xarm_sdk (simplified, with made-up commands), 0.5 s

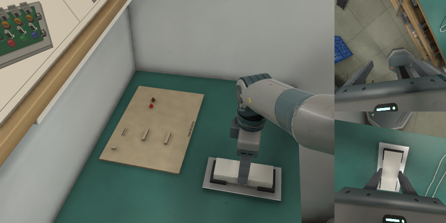R 346 -464 45, 0 -1 -100, 89 45 -1, 58. L 414 157 324, 0 0 -100, 0 -100 0, 128. Base. Camera 921 -188 785, -55 -52 -65, -65 76 -5
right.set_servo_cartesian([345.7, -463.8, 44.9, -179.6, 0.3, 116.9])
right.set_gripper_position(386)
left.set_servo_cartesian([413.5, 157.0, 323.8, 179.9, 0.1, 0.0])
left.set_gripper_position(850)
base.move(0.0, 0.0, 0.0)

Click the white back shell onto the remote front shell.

right.set_servo_cartesian([345.4, -463.7, 47.7, -179.6, 0.3, 116.9])
right.set_gripper_position(479)
left.set_servo_cartesian([413.7, 156.5, 323.5, 179.9, 0.1, 0.0])
